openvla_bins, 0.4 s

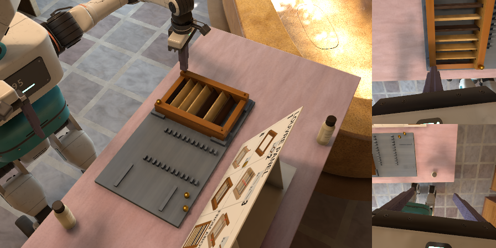R -382 62 840, 3 61 79, -64 62 -45, 128. L -7 -202 1334, 3 60 80, -41 74 -54, 0. Base. Camera 1023, -3 -61 -79

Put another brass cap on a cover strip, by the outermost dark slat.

128 128 128 128 128 128 255 129 170 80 128 127 125 58 128 128 128
